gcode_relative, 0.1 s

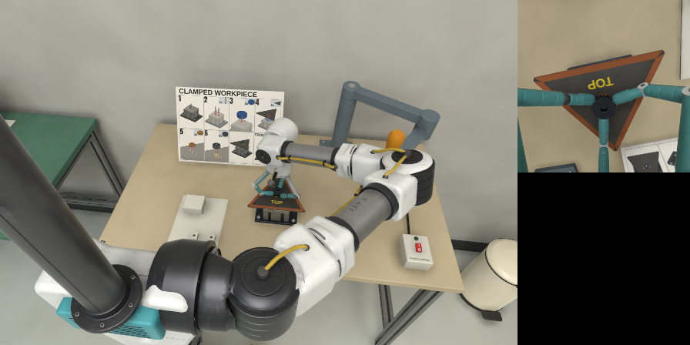R 534 -198 88, 0 0 -100, 67 74 0, 29, tips 0 -20 167, 18 10 167, -18 11 166. Base. Camera -166 -232 1016, 65 9 -75, 13 -99 -1

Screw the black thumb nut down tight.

G91 G1 X-0.2 Y0.3 Z-0.1 A0.0 B0.0 C-12.0 S14.0
